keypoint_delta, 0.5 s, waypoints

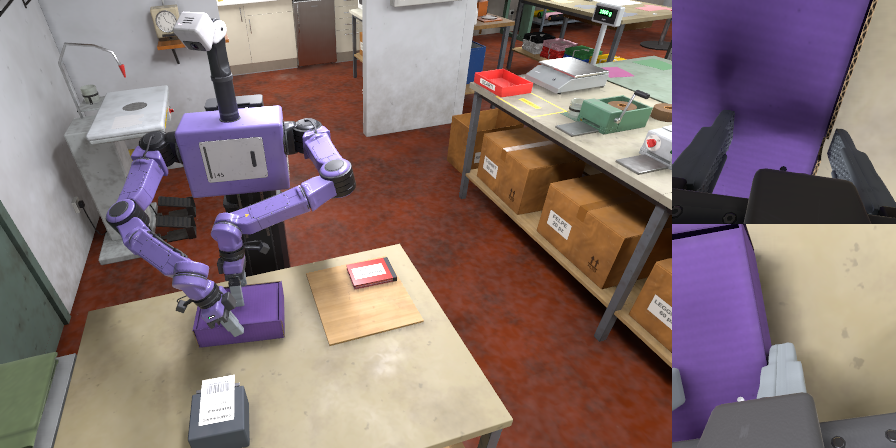R -305 894 753, 38 92 -4, 11 -9 -99, 0. L -319 887 886, 2 98 -17, -11 18 98, 84. Base. Camera 962, -3 59 81, 100 4 0

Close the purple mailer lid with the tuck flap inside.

R482438488489509459495464390 L537440494497494459489507538 B500500500
